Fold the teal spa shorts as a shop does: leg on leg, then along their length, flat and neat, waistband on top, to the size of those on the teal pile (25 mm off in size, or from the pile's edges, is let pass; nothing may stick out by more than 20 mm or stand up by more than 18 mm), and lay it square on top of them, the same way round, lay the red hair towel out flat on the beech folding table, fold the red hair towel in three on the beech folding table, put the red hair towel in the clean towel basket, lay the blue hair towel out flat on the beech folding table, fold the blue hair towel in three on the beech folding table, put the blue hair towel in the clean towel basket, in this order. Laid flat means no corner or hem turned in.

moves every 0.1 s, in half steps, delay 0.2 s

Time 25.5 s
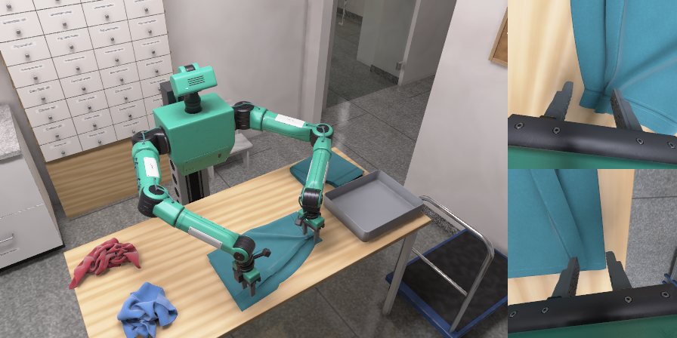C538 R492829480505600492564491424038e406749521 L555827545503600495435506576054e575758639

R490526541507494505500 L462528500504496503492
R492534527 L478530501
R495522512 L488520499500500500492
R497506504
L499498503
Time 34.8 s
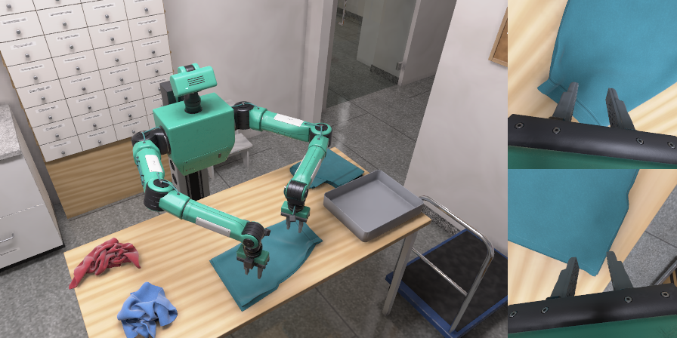C538 R497816489500600500593500464040e411743523 L538815548500600499407501536040e573754635

R509494520500478500500 L450496547501478502500
R506496515500484500500 L463498536501484502500
L476498519
L490498507
R498498501
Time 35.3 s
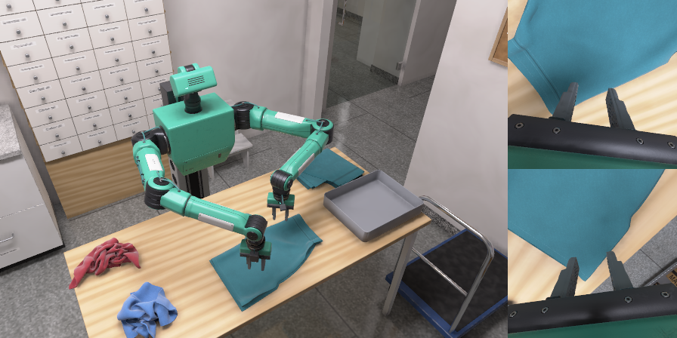C538 R499813494500600500599500486040e412742524 L524814560500600499401500514040e575752639

L498500501500498500500
hold
hold
R496498502
R491498500 L494498501500502500500 B501500501
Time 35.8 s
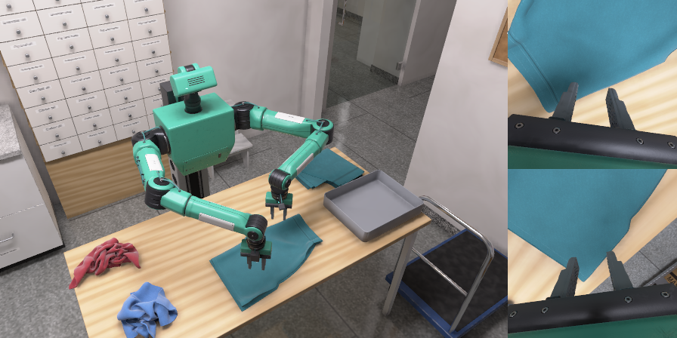C538 R500813494500600500599500487040e412742524 L523814561500600499401500513040e575752639

R482498501 L488498499 B502501504
R474498498500502500500 L480498497500504500500 B504501507
R466498500500504500500 L475498495500504500500 B506502510
R456498499500506500500 L469498494500506500500 B508502513
R449500498500506500500 L464498492500506500500 B509503515
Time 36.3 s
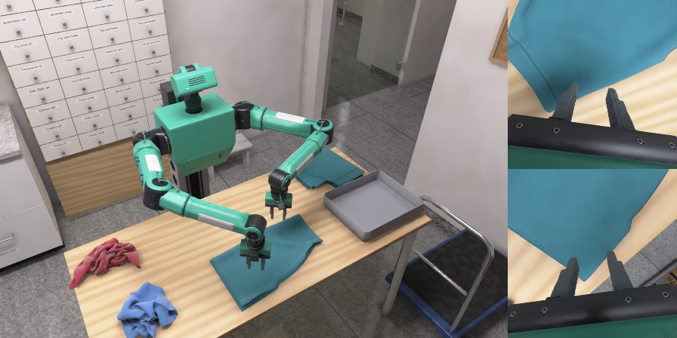C538 R499813494500600500599500487040e411741522 L523814561500600500401500513040e575752639

R443498499500508500500 L459498490500506500500 B510503517
R436498498500508500500 L454498491500508500500 B511503519
R431498498500508500500 L451498492500508500500 B512503521
R426498497500508500500 L447498490500508500500 B513504522
R424498498500510500500 L446498488500510500500 B514504523
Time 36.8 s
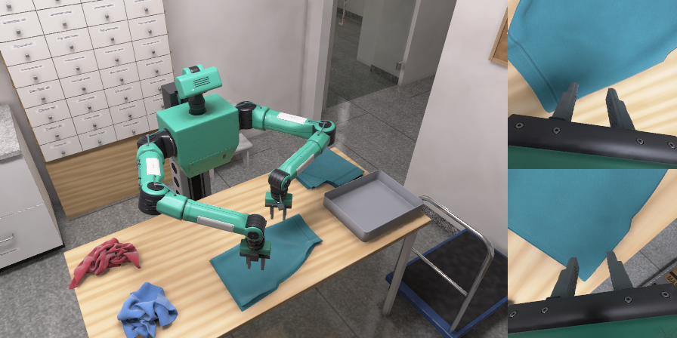C538 R499813494500600499599500487040e409739514 L523814561500600500401500513040e577753637

R422498499503510501500e432490491 L446498488500510500500e477496460 B514504524
R422498499503510501500 L445498491500510500500 B514504524
R424498498500510500500 L445498491500508500500 B514504523
R427498499500508500500 L445498491500508500500 B514504522
R429498499500508500500 L450498491498508501500 B513504522
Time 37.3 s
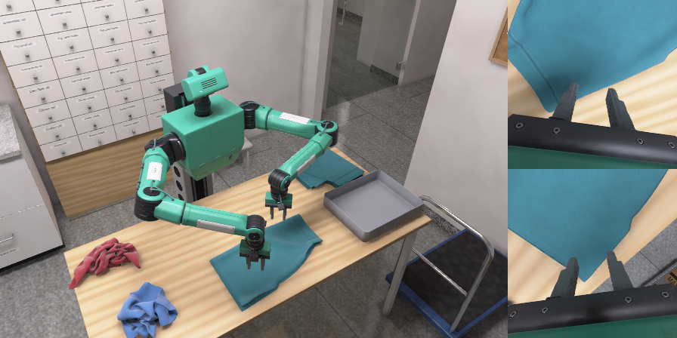C538 R499813494500600500599500487040e408737504 L523814561500600500401500513040e579752635

R434498499501508502500 L454498491498508501500 B512504521
R439498501501508502500 L458498493500508500500 B511503519
R447498499500506500500 L460498494500508500500 B510503516
R453498498500506500500 L468500495500506500500 B508502514
R462498500 L473500496500504500500 B507502512
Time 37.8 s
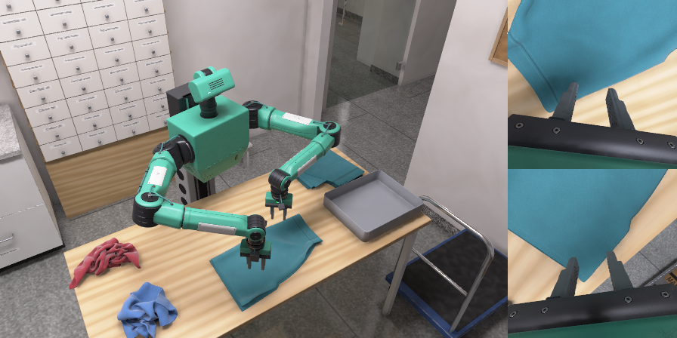C538 R499813494500600500599500487040e408737497 L523814561500600500401500513040e582752634

R471498502500504500500 L479498500 B505501509
R481498503 L487498500500502500500 B503501506
R490496503 L494498501
hold
hold
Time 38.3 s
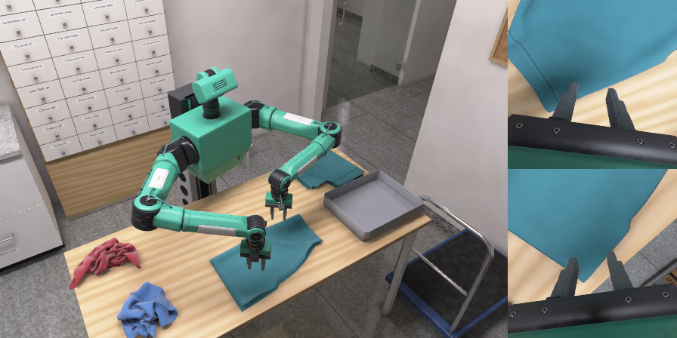C538 R499814494501600500599499487040e408737494 L523814561500600500401500513040e582752633

R501498502
hold
hold
R502498504 L497498504
R509498504503494501500 L488498502500494500500
R521498505507488501500 L475500500500488500500
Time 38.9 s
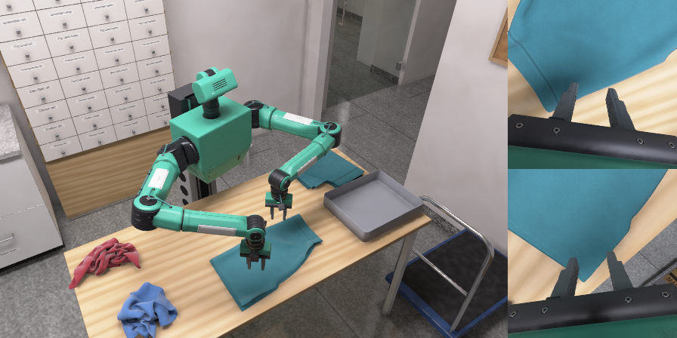C538 R499813494501600500599499487040e408737494 L523814561500600500401500513040e582752633

R531500506511484503500 L460502497500482500500
R538502507514478504500 L451502497500478500500
R540504508516474505500 L446504497499474498500
R543508509518472504500 L444508496497470499500
R542512511518470504500 L444512496498470501500
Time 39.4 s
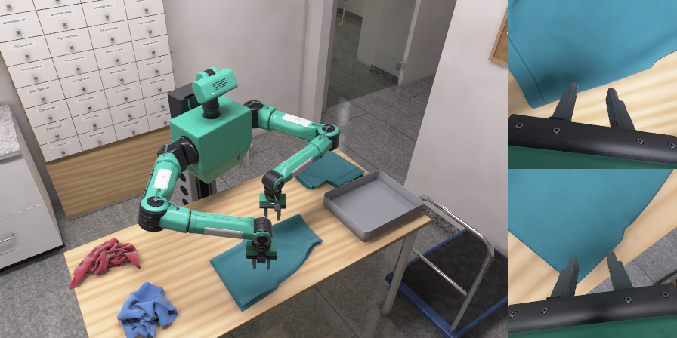C538 R505814495498600508600502499040e415739494 L515814560500600501400500501040e579753628

R541514512518470504500 L448514496500470500500
R536516512516470505500 L454518495500470500500
R534520513516470505500 L457522496498468501500
R531524515518470504500 L460524497498470501500
R528528514518472504500 L464528497500470500500
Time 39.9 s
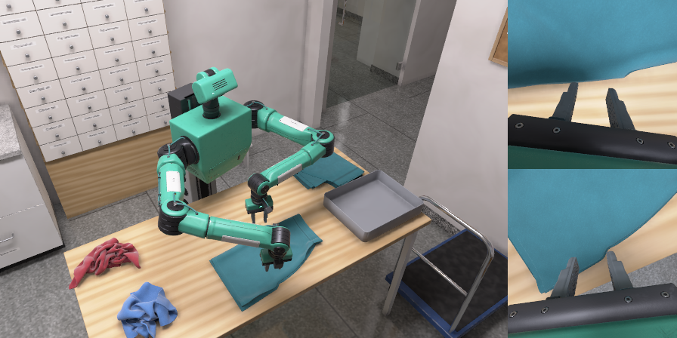C538 R516818497490597523596504526040e431744495 L501818558500600500404500473040e572755618

R525534514515476503500 L470536495500476500500
R521540514513480502500 L476542497500482500500
R516546512508486502500e544530515 L483542498499488498500
R511544508505492502500 L488540499497492499500
R506526506 L492524502498496501500
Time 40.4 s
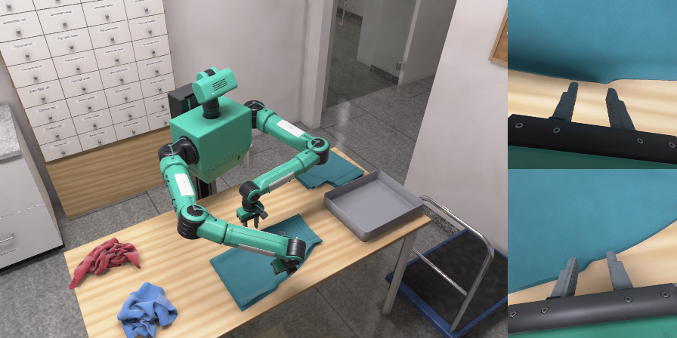C538 R523826500480592534587501549040e446753499 L492827557500600500413500451040e566761613

hold
R499498503499500498500 L499498503
R499498503
hold
hold
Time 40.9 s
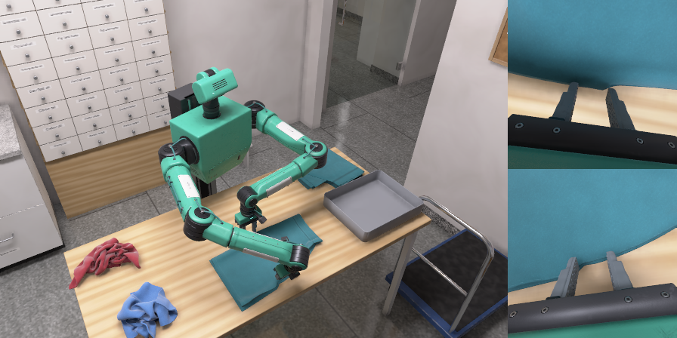C538 R525833501478591536585500552040e449757500 L491833556500600500415500447040e565764611

R502498504 L502498504
R503498505
L502498504
hold
hold
hold
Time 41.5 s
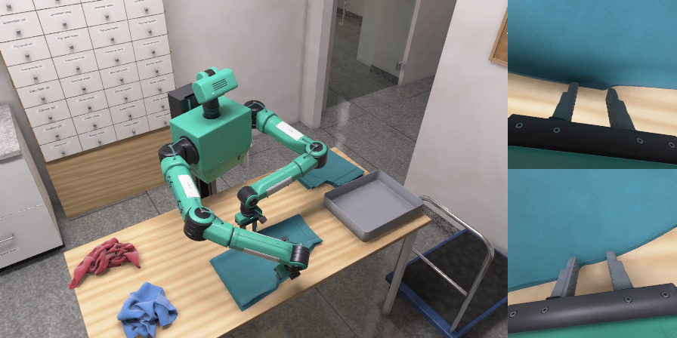C538 R525833501478591536585500552040e450757500 L491833557500600500415500448040e565764612

R498498501500496500500 L497504504
R497502499500492500500 L497510504
R497508499500490500500 L497518504
R497514499500488500500 L497520504
R498518501498488501500 L496520502
R498522501498488501500 L498520501
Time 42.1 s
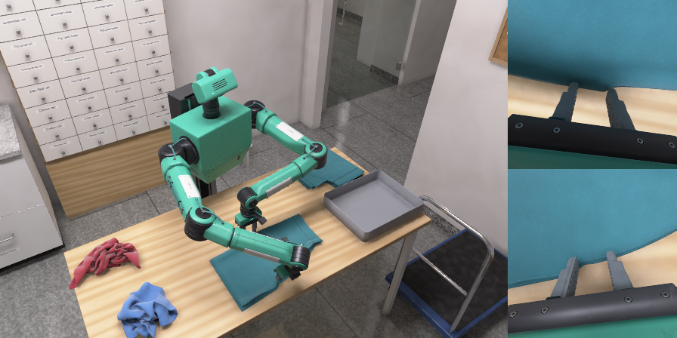C538 R525834501476591535583500556040e450757501 L491835557500600500415500448040e565766612

R498524501 L499518503
R499524503 L500514504
R499514503
hold
hold
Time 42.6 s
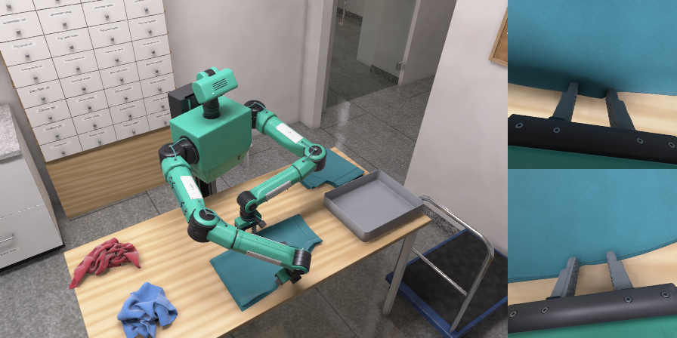C538 R525840500473591533578500562040e453761502 L490839557500600500415500448040e564768611

hold
R501502502
R501504502
R499504503
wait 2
R499504503502500499497 L501506502501500502497
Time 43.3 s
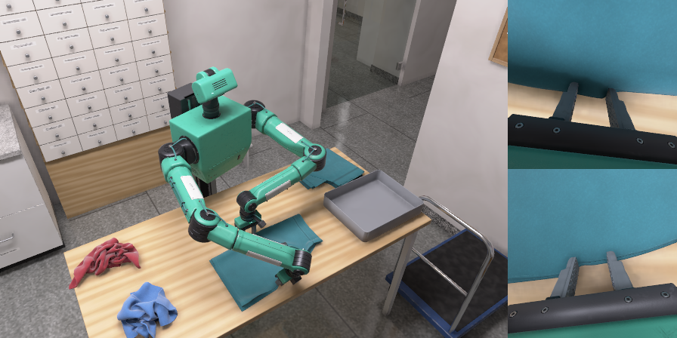C538 R525841500473591533578501562040e453761502 L490839557500600499415500448040e564768611

R499504503501500497508
R499504503501500497497
L499506503500500500497
hold
R499504503500500500497 L499506503500500500497
hold
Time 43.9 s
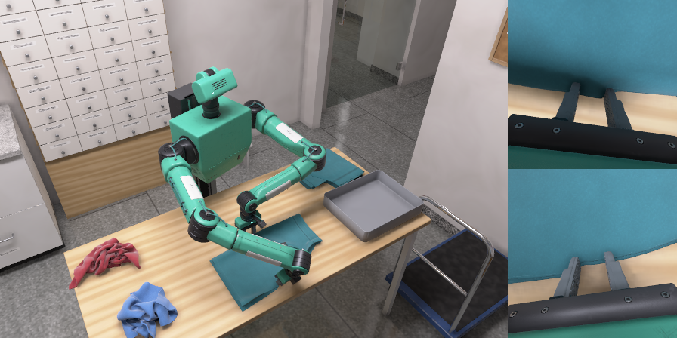C538 R525841500473591533578500562034e453761502 L490839557500600500415500447035e564768611

R500504504500500500497 L499506503501500502497
hold
R499504503501500497497 L499506503501500502497
hold
R499504503502500499497 L499506503498500501497
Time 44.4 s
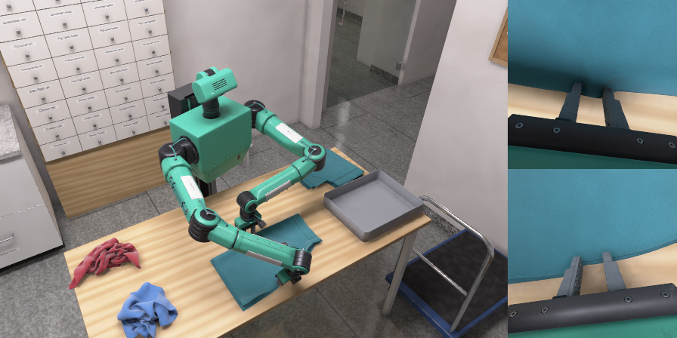C538 R525841500473591532578501562029e453761502 L490840557500600500415500447030e564768611

hold
R500504504500500500497 L499506503500500500497
hold
R500504504501500497497 L499506503501500502497
hold
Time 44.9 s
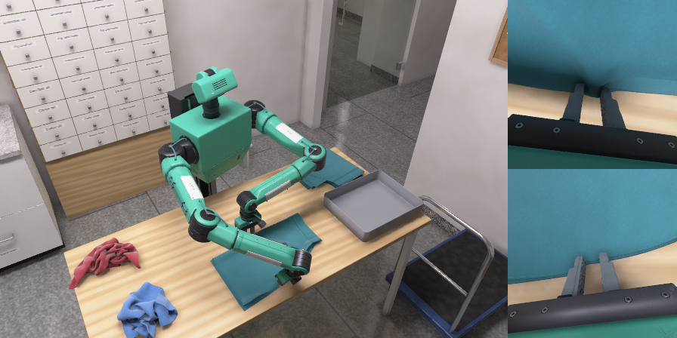C538 R525841500473591533578501562021e453761502 L490840557501600499415500447024e564768611

R499504503502500499497 L499506503501500502497
hold
R500504504500500500497 L499506503500500500497
hold
R499504503499500498497 L499506503500500500497
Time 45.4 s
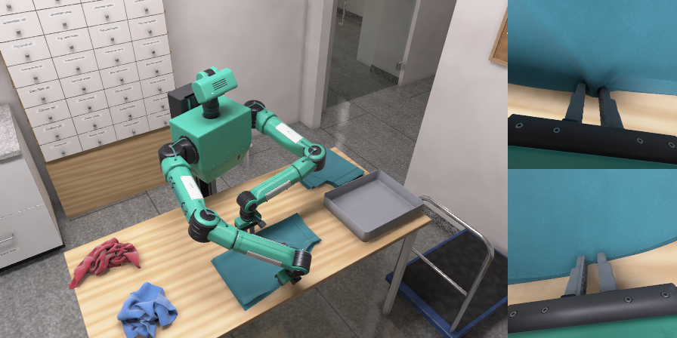C538 R525841500473590533578500563015e453761502 L490840557500600500415500447020e564768611

hold
R499504503502502499497 L500506504501500502497
hold
L501506502501500502497
R500504504
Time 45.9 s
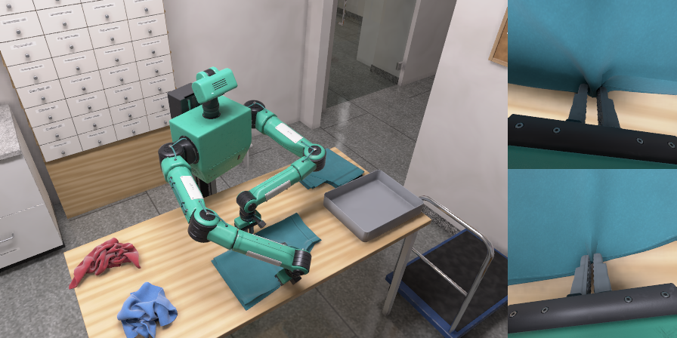C538 R525841500473591533578500562005e453761502 L490840557501600500415500447014e564768611

hold
L500506504
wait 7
L502506504500500500494
L502506504500500500494
R499502503 L500506504500500500494
hold
hold
